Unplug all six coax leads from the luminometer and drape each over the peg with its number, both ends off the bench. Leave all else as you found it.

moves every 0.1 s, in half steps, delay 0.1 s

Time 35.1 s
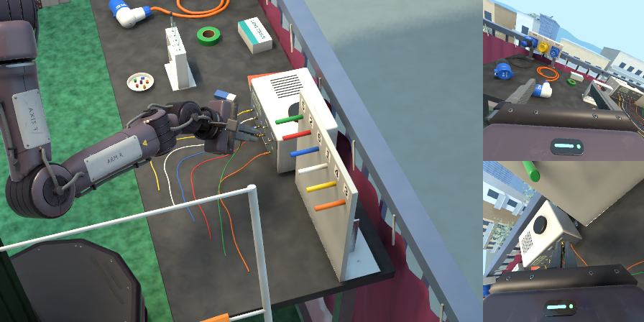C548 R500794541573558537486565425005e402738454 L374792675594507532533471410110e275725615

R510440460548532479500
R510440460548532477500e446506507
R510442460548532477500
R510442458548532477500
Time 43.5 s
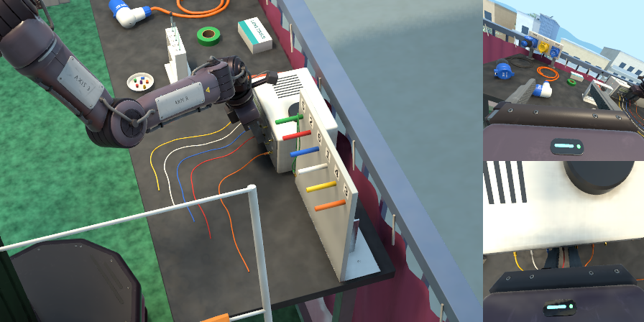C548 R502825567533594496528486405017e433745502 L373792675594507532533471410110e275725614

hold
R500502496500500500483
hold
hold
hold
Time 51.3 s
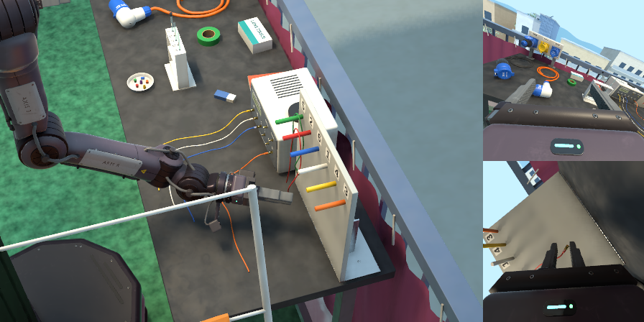C548 R514812508598514489492590543024e389755496 L373792675594507532533471410110e275725615

R446492519458464522500
R458490528458460520500
R464490532458460518500
R468492536458460518500
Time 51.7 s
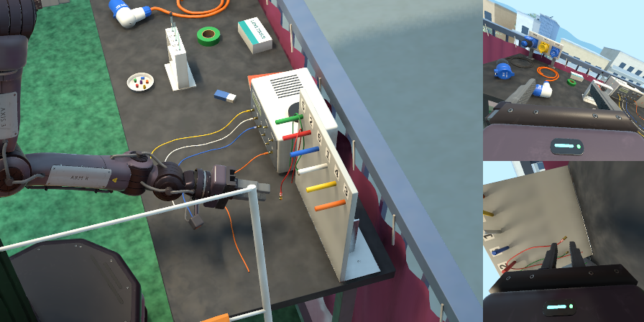C548 R503809514595530510469595506024e380750477 L374792675594507532533471410110e275725615

R468494540458460518500e509470426
R470494544458460516500e521472434
R474498546458460516493
R479500550458460518500
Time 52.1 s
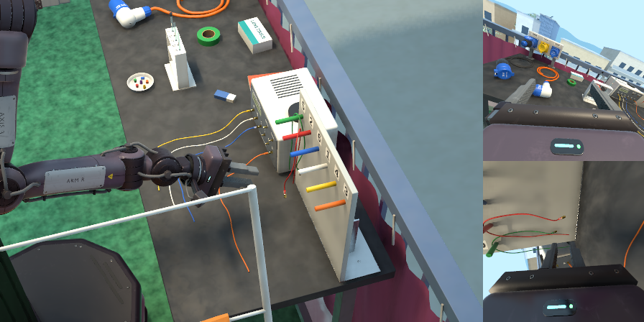C548 R497808524584548525461585465024e384744463 L373792675594507532533471410110e275725615

R481502556456460518500
R485504562456462516500
R487506562456462514500
R489508566456460516500
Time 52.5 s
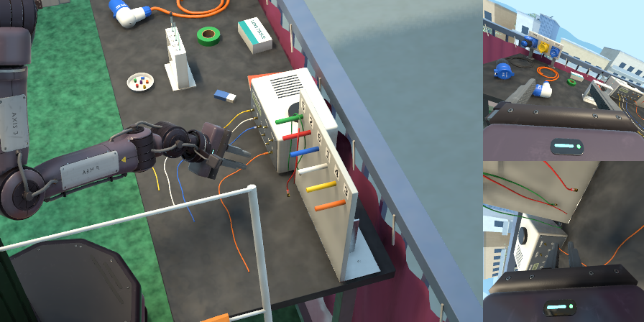C548 R493808537568567528468562428017e395743461 L374792675594507532533471410110e275725615

R491508568458460516500e572510525
R491508566458462516500
R491508566456460516500
R491508566456460516500
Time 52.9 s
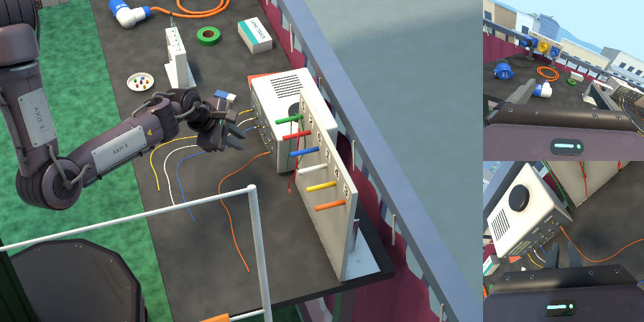C548 R491810553551583520488530405017e411746470 L374792675594507532533471410110e275725615

R491506566456462514500
R493508566456462516500
R499514564458462516500
R515530556466468512500
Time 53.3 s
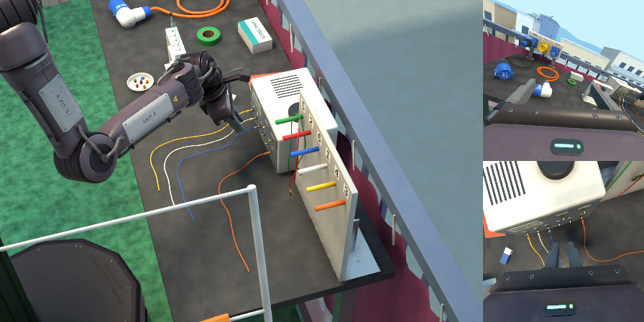C548 R490812567537593503516497401017e423749490 L374792675594507532533471410110e275725615

R530544542476476510500
R536546522486488506500
R534542508
R526536500
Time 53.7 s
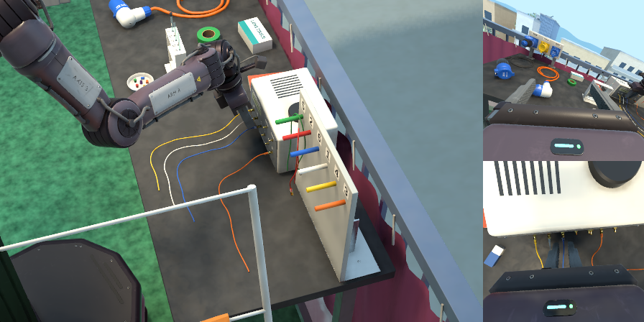C548 R498822574533594495527485405017e432745504 L374793675594507532533471410110e274725615

R518526498
R508514498
hold
R500502498
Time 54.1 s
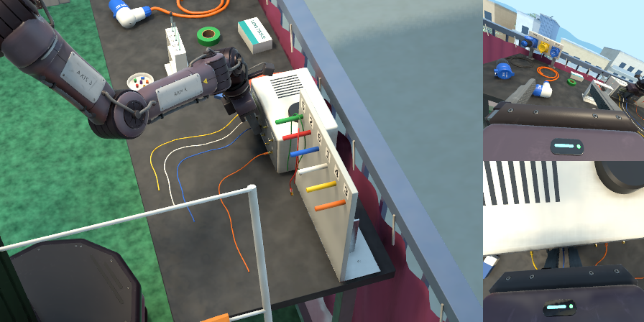C548 R500825574533594495527486405017e433745507 L373792675594507532533471410110e274725615

hold
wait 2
R500502498500498500483
hold
hold
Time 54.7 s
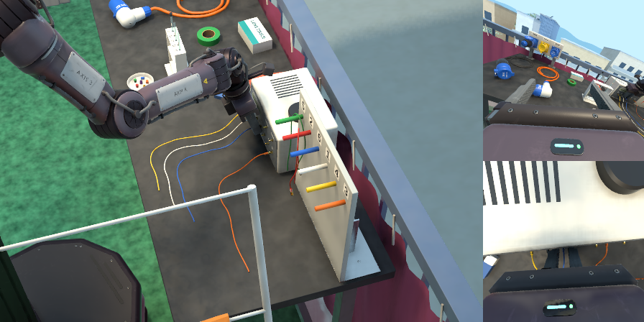C548 R500825574533594496528486405017e433744507 L374793675594507532533471410110e274725615

hold
hold
hold
R494500494
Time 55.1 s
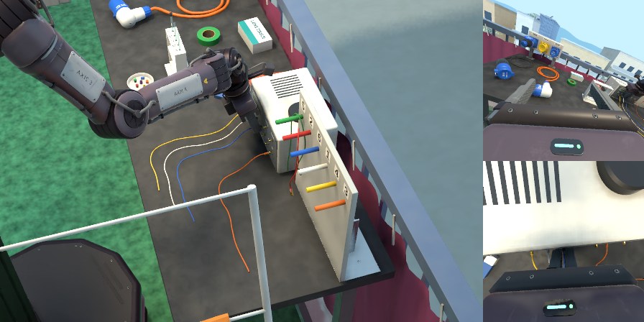C548 R500825574533594496528486405005e433744507 L374793675594507532533471410110e274725615

R482500492
R466500484502502500500
R452496477506504498500
R464484462516510492500
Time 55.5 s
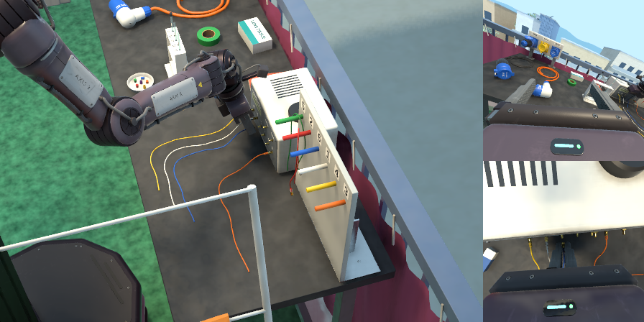C548 R494824572534594497526488404005e429747500 L374793675594507532533471410110e274725614

R489466446532520488500
R511452434544528484500e457496388
R521446430548530479500
R523444430550532477500
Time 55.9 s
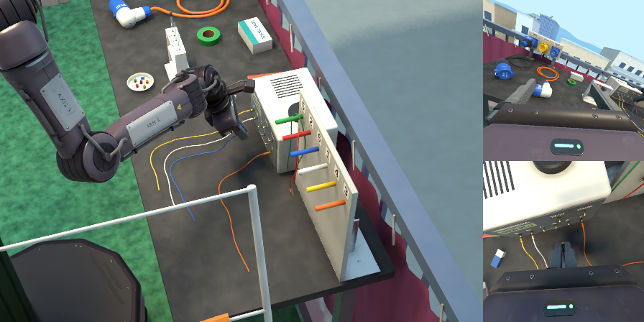C548 R494815558546587516508514401005e419746477 L374792675594507532533471410110e275725615

R523442430550532477500
R523440430550530477500
R523438428550530477500
R523438426550532477500
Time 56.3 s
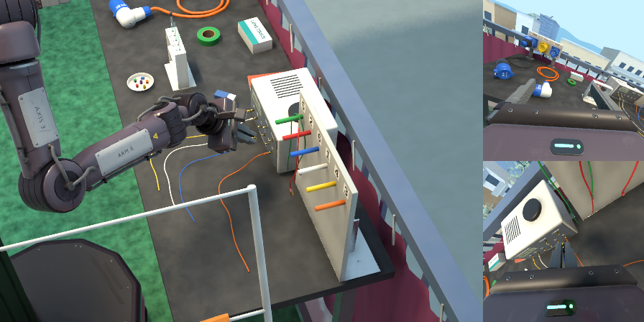C548 R499801543565569533491550414005e406740459 L374792675594507532533471410110e275725615

R523440424550532477500
R523440422550532477500
R523438420550532477500
R523438418550532477500e442490493
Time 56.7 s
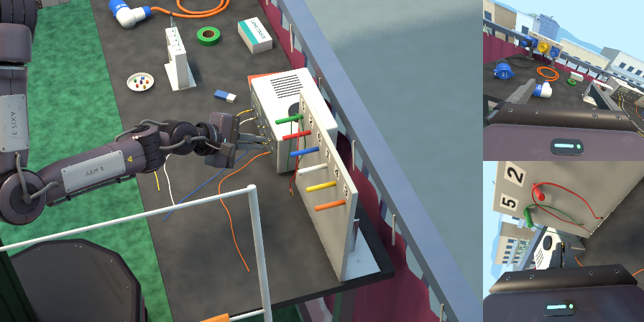C548 R504787526582543537484580442005e392737452 L374792674594507532533471410110e275725615

R521440418550532479500
R519440418550532479500
R519440416550534477500
R515446424544530480500
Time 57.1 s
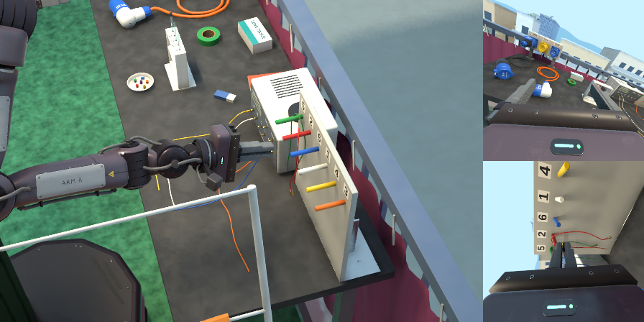C548 R508773509595517526488597480005e380737455 L374792674594507532533471410110e275725615

R511460440534522484500
R508476462522514490500
R504492482510506496500
hold
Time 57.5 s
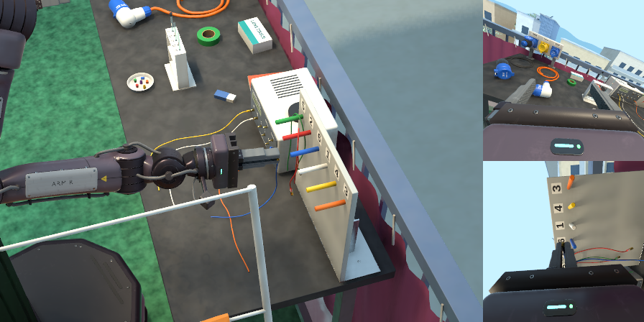C548 R510766500598505517495600499005e376739459 L374792675594507532533471410110e275725615

hold
hold
hold
hold
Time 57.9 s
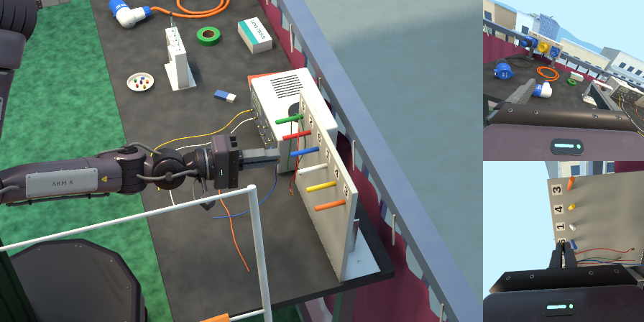C548 R510767500598505517495600499005e376739459 L374792675594507532533471410110e275725615

R498502500
Re504496494
hold
R500502498
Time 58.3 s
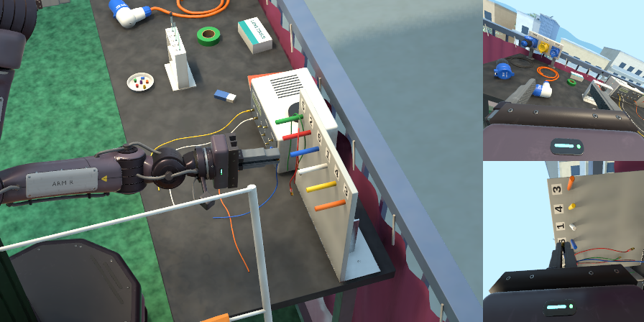C548 R510767500598505517495600499005e377739459 L374792675594507532533471410110e275725615

hold
hold
R520500504
R542500506
R558502507
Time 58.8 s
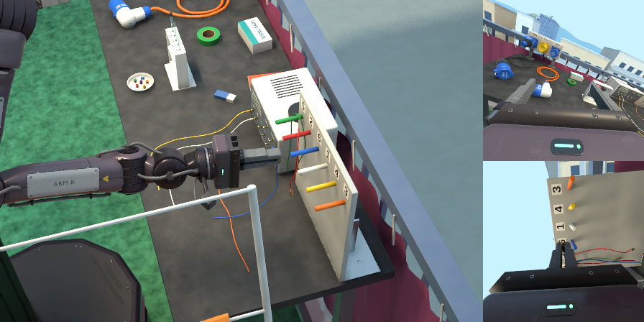C548 R513766501598505517495600499005e381741460 L373792675594507532533471410110e275725615

R566504509
R562506509
R550514505
R526538502
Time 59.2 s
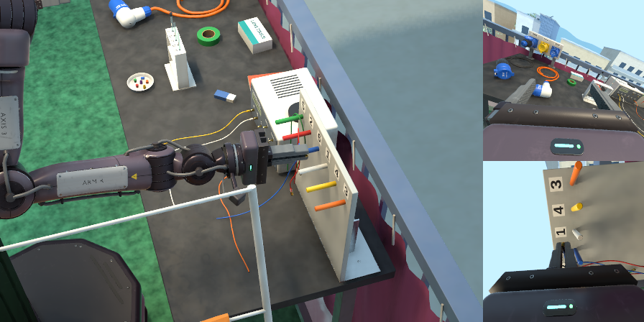C548 R527767503598505517495600499005e392745464 L374792675594507532533471410110e275725615

R506560500e518510516
R498570498502502500500e514512520
R500566494504504500500
R504546484512512500500
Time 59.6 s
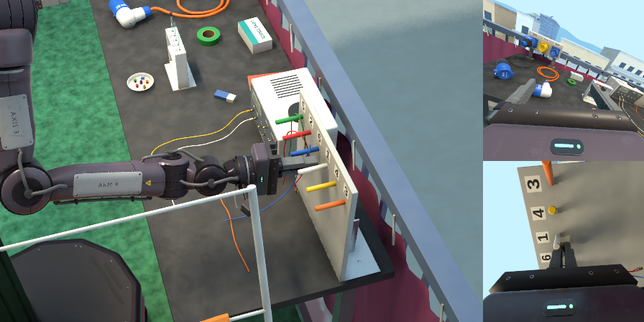C548 R530780503599505516495600500005e396748469 L373792674594507532533471410110e275725615

R508526474522522500500
R510516466528524500500
R510516462528524500500
R510518458530524500500
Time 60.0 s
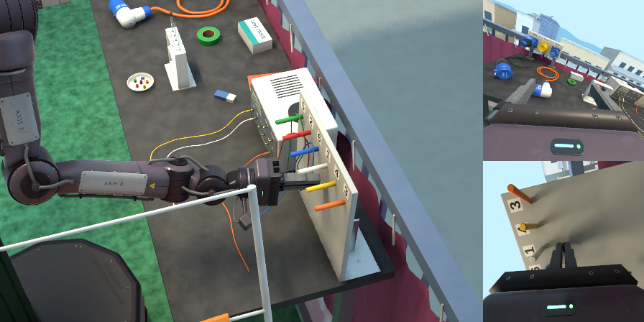C548 R532786497600503502497598517005e396752480 L374792675594507532533471410110e275725615

R512524458530522498500
R512530458530522498500
R510536462530520498500
R502548486528516498500
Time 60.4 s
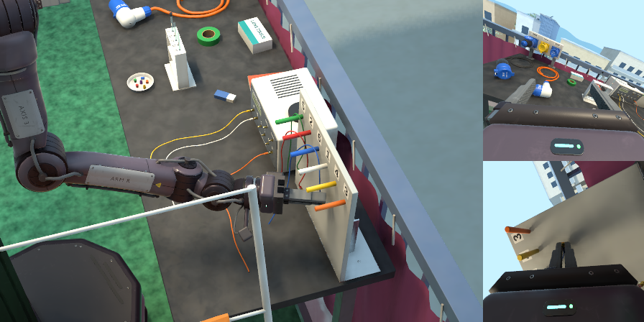C548 R534791488599503486503592540005e400754489 L374792675594507532533471410110e275725615

R492562514526512498500
R484570540522506498500
R481570554516500500500
R483558550510498500500
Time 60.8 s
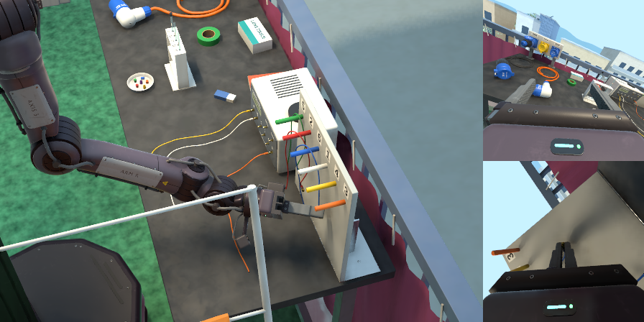C548 R533805493598504480508583555005e405755501 L374792675594507532533471410110e275725615

R488542536508498500500
R494524516504500500500
hold
hold
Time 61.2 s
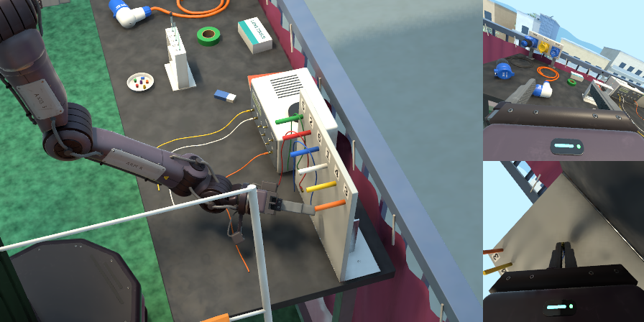C548 R530812500598505481508580559005e408754505 L374792675594507532533471410110e275725615

hold
hold
hold
R500502496
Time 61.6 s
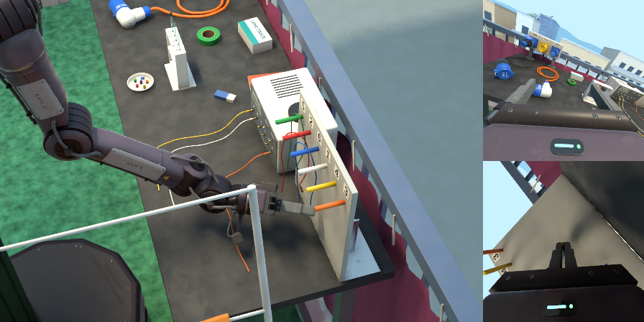C548 R530812500598505481507580559005e408754505 L374792675594507532533471410110e275725615

R502504496
hold
R500502498
hold
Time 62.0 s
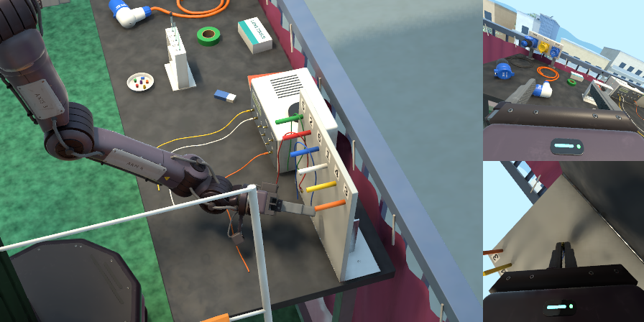C548 R531812500598505481508580559005e408754505 L374792675594507532533471410110e275725615

hold
hold
R500502498500500500519
hold
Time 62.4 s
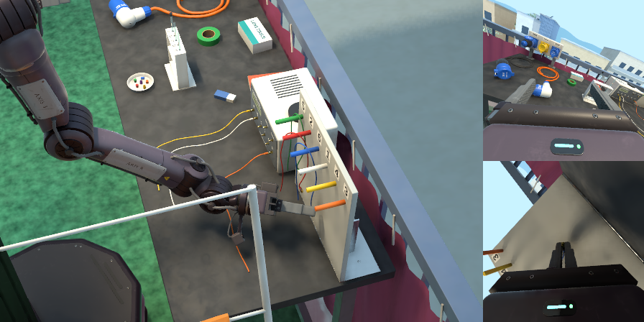C548 R531812500598505481507580559005e408754505 L374792675594507532533471410110e275725615

hold
hold
hold
hold
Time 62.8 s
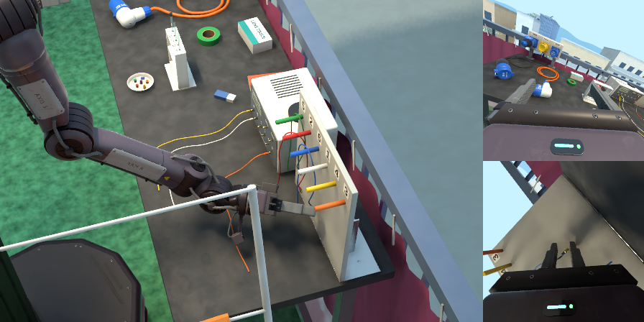C548 R531812500598505481507581559024e408754505 L374792675594507532533471410110e275725615

R488502494498498502500
R468504486490496508500
R446504481480490514500e429506443
R426500479470482518500
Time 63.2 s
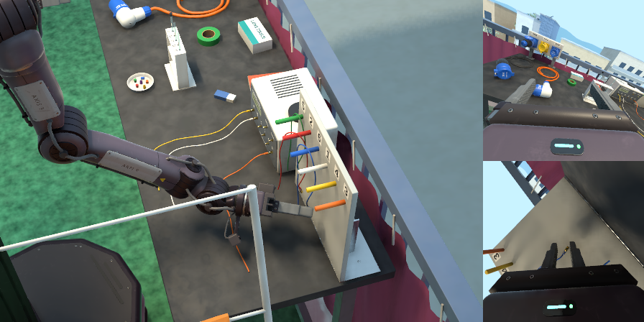C548 R526812498598509483502584554024e399755499 L374793675594507532533471410110e275725615

R424498489464474520500
R438494509460466522500
R454490524458462520500
R462490532456460518500
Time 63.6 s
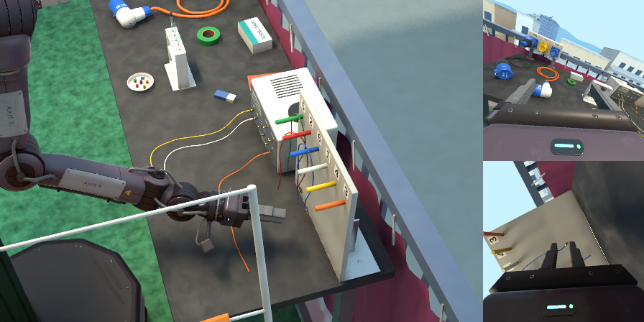C548 R511811498598522500479594526024e383751479 L373792674594507532533471410110e275725615

R464490536456460518500
R464490540458460518500
R466492546458460518493
R469496552458460518500e523466438
